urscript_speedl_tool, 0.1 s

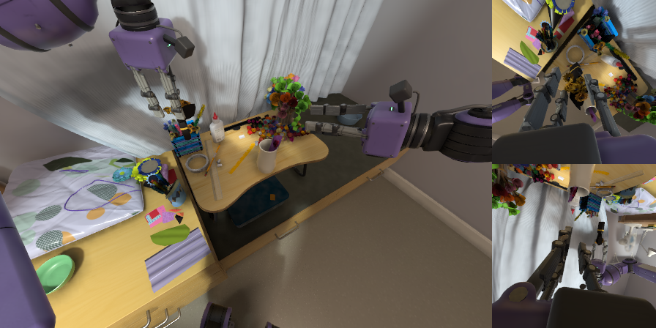R 174 258 341, -77 32 55, -60 -6 -80, 20. L -190 236 392, -4 99 10, 10 -9 99, 43. Camera 1245, 0 77 63, 100 0 0

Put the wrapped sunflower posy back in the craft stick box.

speedl(in_tool([0.000, 0.000, 0.000, 0.00, 0.00, 0.00]), a=5) # right
rq_move(215) # right
speedl(in_tool([0.128, 0.198, 0.025, -0.26, 0.03, -0.21]), a=5) # left
rq_move(181) # left
